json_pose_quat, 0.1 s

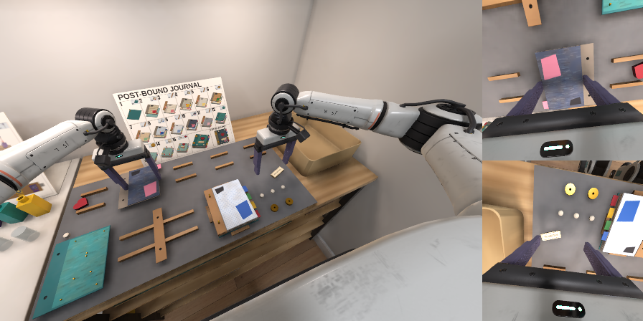R 479 -275 76, 0 0 -100, -7 100 0, 113. L 608 193 39, 0 0 -100, -6 100 0, 102. Base. Camera 145 -28 528, 64 -24 -73, -35 -94 0
{"right": {"position": [0.479, -0.275, 0.076], "rotation": [0.001, -0.033, 0.999, -0.002], "gripper": 0.113}, "left": {"position": [0.608, 0.193, 0.039], "rotation": [0.002, 0.028, -1.000, 0.002], "gripper": 0.102}, "base": [0.000, 0.000, 0.000]}

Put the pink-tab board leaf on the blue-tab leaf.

{"left": {"position": [0.607, 0.192, 0.051], "rotation": [0.001, 0.028, -1.000, 0.002], "gripper": 0.092}}
